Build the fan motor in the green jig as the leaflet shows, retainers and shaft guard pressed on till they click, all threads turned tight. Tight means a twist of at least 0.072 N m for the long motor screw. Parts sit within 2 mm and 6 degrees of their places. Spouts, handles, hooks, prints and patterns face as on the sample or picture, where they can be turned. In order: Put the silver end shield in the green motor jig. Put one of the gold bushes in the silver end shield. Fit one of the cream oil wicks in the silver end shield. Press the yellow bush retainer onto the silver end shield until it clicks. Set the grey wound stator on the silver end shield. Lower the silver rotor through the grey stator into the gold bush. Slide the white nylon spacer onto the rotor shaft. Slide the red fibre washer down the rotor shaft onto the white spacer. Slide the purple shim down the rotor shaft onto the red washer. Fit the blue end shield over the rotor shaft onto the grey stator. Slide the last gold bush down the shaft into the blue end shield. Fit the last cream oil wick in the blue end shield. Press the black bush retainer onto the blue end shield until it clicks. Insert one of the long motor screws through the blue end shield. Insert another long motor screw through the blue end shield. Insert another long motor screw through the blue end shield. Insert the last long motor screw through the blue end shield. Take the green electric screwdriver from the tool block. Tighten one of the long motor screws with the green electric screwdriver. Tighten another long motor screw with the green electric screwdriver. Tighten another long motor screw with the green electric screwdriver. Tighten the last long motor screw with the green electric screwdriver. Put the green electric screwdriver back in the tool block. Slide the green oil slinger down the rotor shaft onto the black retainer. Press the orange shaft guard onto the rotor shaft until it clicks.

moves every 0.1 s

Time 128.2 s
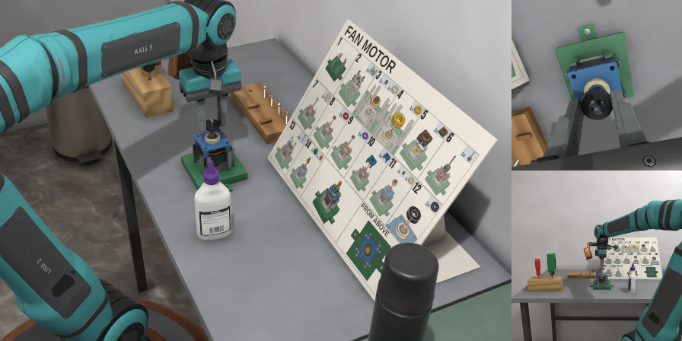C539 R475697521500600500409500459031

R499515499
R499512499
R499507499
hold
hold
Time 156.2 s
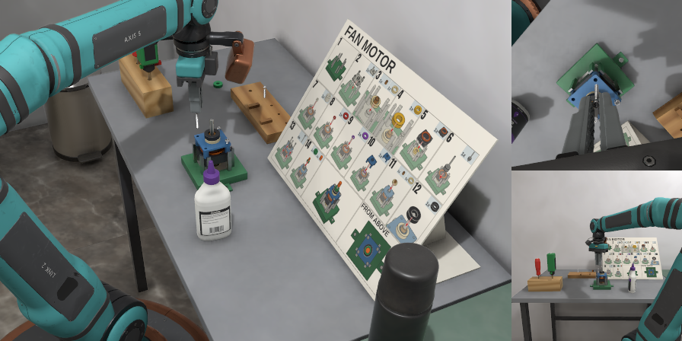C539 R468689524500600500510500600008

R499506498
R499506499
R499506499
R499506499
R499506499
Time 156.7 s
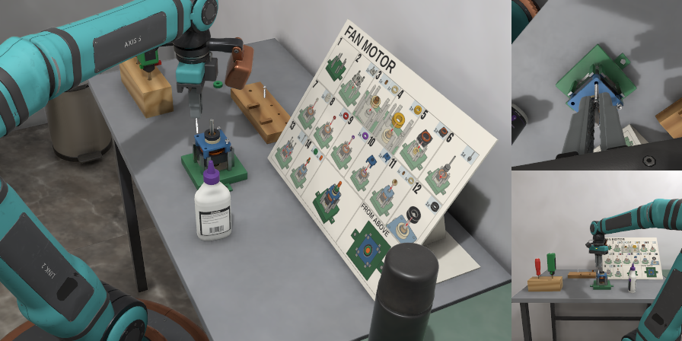C539 R468692523500600500510500600008

R499506499
R500506499
R500506499
R500506500
R499506500
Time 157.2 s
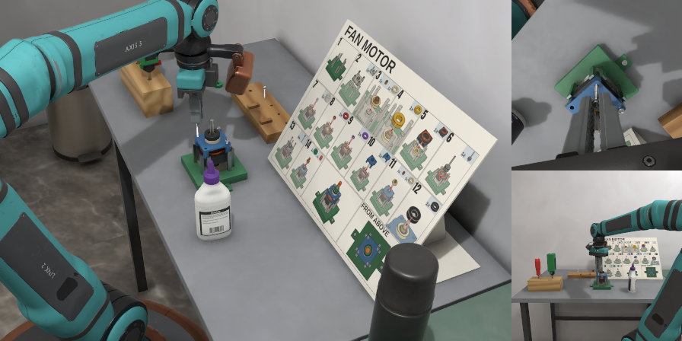C539 R468695523500600500510500600008

R499506500
R499506500
R499506500
R500506500
R500506499
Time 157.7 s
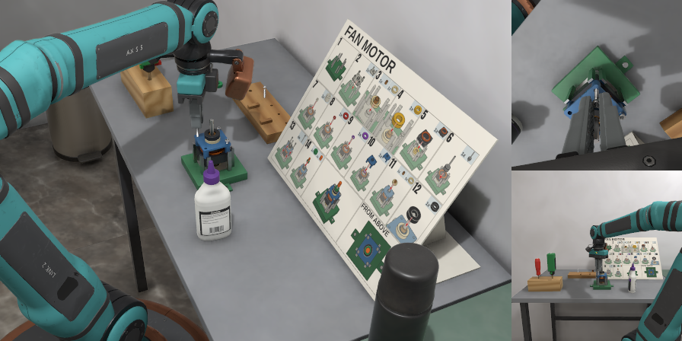C539 R468698524500600500510500600008

R500506499
R499506500
R499506500
R499506500
R499506499
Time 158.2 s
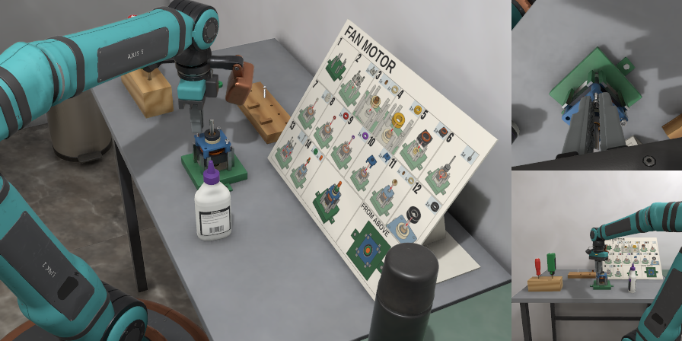C539 R468701524500600500510500600008

R499506499
R499506499
R500506500
R500506500
hold
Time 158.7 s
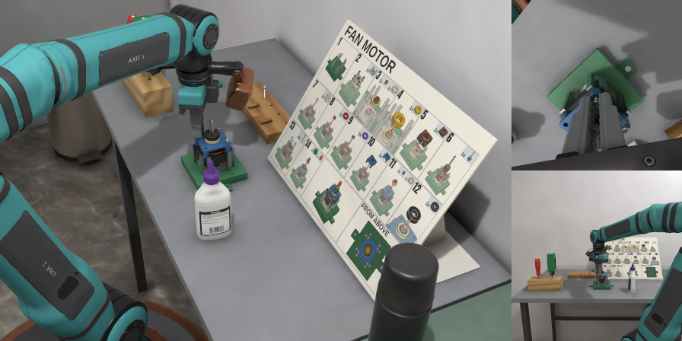C539 R468704524500600500510500600008

hold
hold
hold
hold
hold
hold
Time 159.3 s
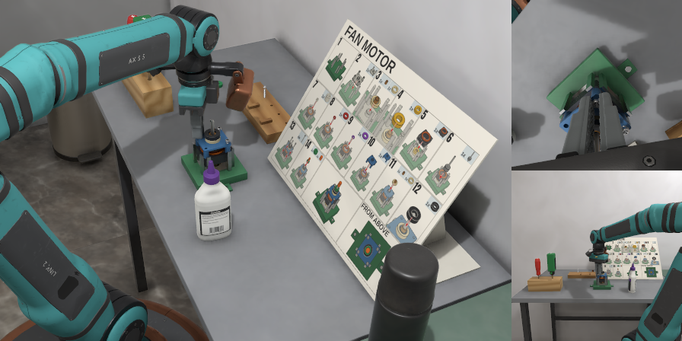C539 R468704524500600500510500600008

hold
R499499499500500500510
hold
hold
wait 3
R500492500500501500500
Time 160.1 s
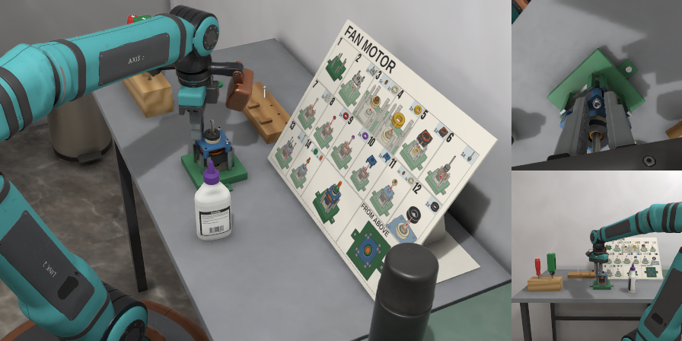C539 R468704524500600500510500600018

R500484504
R500477516500504500500
R500477531500508500510
R502482547500513500500
R504488558500517500500
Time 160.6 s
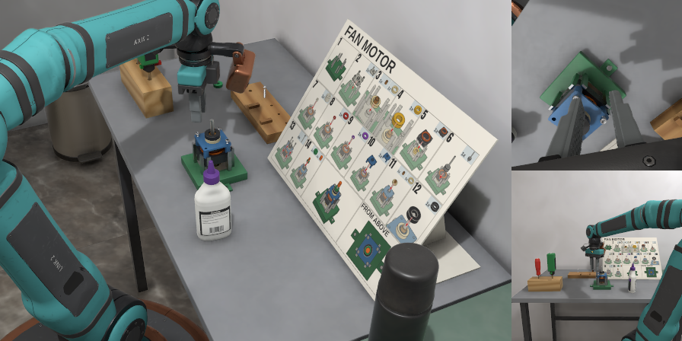C539 R468696533500600500519500598028

R508494564500520500500
R512498564500521500500
R520502562500521500500
R527505558501521500500
R535508554501521500500
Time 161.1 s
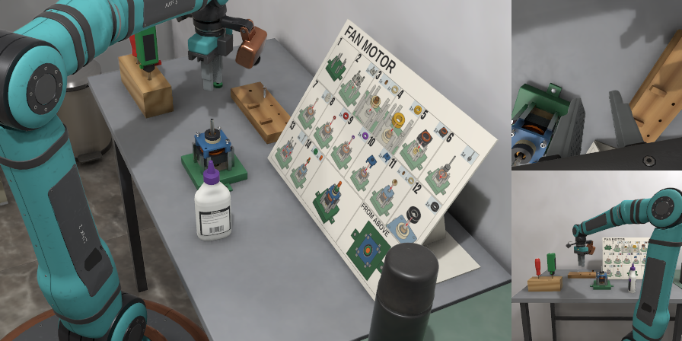C539 R475696561500600499548500588028

R541510548501521500500
R547512543500521500500
R549514538500521500500
R547517532501518500500
R540518525501513500500
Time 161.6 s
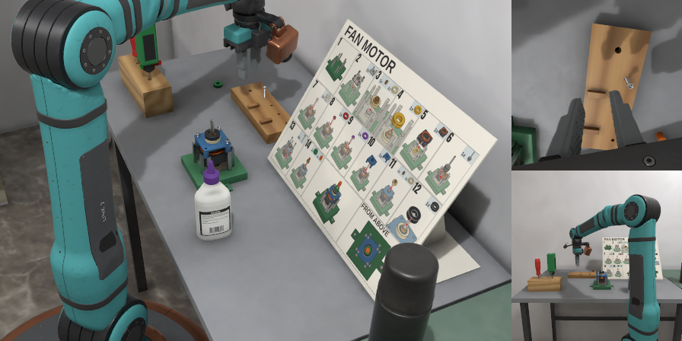C539 R495702580500600500573501568028

R528518516501508499500
R515516508
R506510502
hold
R500500499500500500500
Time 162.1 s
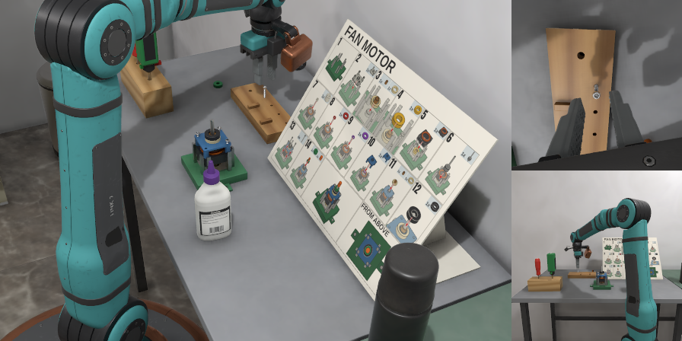C539 R503708584500600500578500563028

hold
hold
R500505499
R500511499
R500514499
R499512499
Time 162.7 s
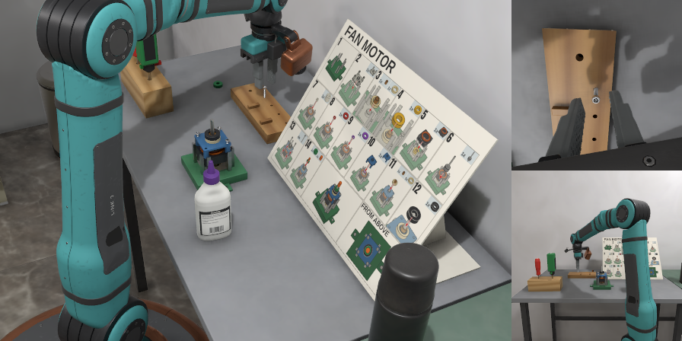C539 R503712584500600500578500563028

R499507499
hold
hold
R500499499500500500472
hold
